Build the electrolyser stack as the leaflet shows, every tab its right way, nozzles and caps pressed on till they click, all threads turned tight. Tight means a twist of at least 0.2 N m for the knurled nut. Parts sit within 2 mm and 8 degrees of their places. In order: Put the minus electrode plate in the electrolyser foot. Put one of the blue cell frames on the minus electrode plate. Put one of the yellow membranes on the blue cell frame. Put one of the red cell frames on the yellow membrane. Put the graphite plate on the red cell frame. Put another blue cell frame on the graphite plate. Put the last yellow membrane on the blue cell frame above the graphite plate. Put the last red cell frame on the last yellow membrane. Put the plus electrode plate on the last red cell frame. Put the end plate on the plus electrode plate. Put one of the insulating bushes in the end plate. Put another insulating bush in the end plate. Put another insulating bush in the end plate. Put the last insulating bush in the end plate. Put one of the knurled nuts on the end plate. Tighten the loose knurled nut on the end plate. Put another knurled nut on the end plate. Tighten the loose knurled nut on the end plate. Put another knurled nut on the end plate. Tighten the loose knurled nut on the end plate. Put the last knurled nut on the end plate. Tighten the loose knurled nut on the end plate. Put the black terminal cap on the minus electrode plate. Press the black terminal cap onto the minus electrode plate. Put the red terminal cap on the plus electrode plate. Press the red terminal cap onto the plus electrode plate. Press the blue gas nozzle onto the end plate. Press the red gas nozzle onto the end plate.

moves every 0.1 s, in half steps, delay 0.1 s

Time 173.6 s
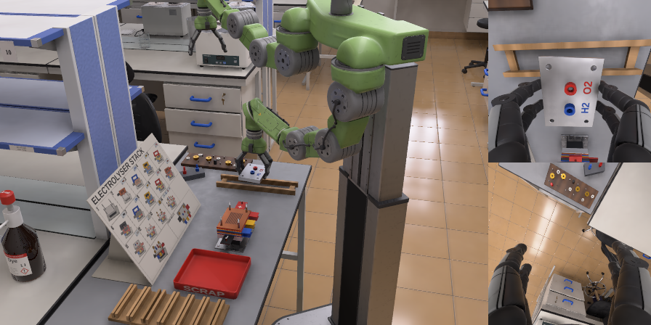C528 R454655797500600499402500481126t518426647i518574647m482573647r482426647e495614734 L499742682495600497595504468079t518548647i518453647m482453646r482548647e542683617

L471466385489498504500
L471468385489494504500
L471472385490492502500
L472474384493492501500
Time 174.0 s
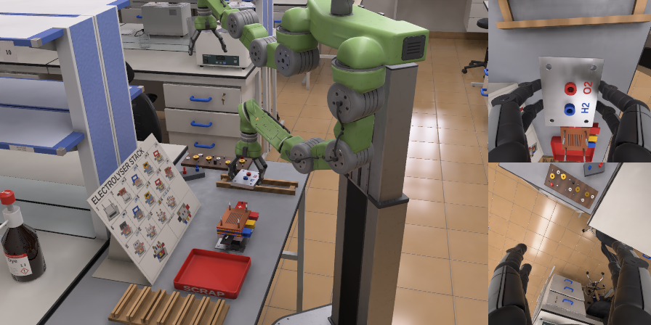C528 R454655797500600499402500481126t518426647i518574647m482573647r482426647e495614734 L492735658492599491595505469079t518548647i518453647m482453646r482548647e544686603

L473474382494492499500
L474476380496490498500
L474478380499490497500
L474482380502492496500
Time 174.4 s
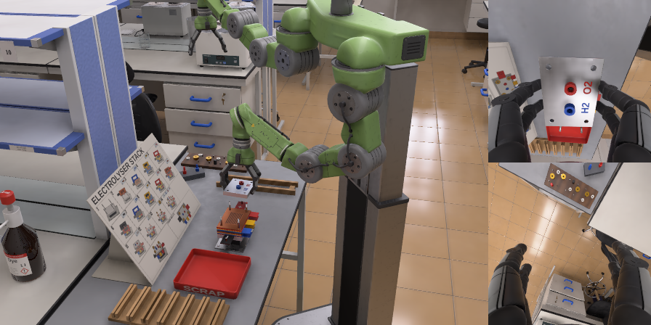C528 R454655797500600499402500481126t518426647i518574647m482573647r482426647e495614734 L485730630493599488597504475079t518548647i518453647m482453646r482548647e548686588

L476488385504496495500
L478494395510500493500
L482500415512504492500
L487506441514508493500
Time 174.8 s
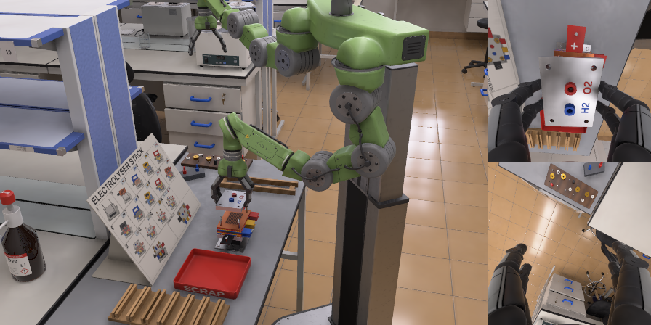C528 R455655797500600500402500481126t518426647i518574647m482573647r482426647e495614734 L481728610497600493597502478079t518548647i518453647m482453646r482548647e549687581

L494506466511508496500
hold
hold
hold
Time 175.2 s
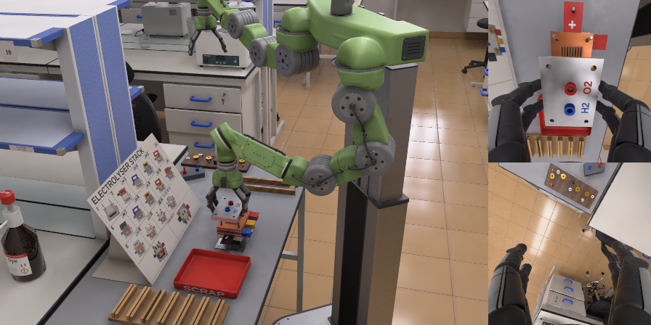C528 R454655797500600500402500481126t518426647i518574647m482573647r482426647e495614734 L479729602500600501596500473079t518548647i518453647m482453646r482548647e549688578

L503496497
L504498500
L507504510
L511510525500502500500
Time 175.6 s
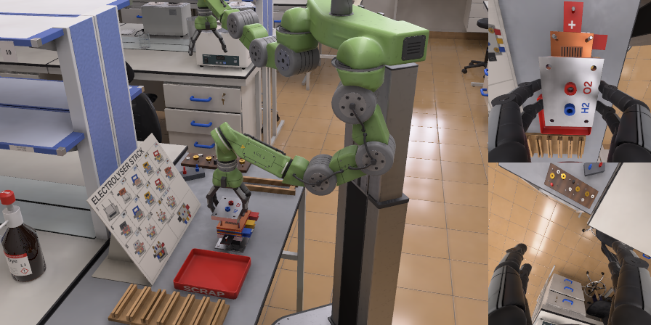C528 R455655797500600500402500481126t518426647i518574647m482573647r482426647e495614734 L479729603500600500596500473079t518548647i518453647m482453646r482548647e550688578

L515514538
L517516545
L514516533501500498500
L508514517
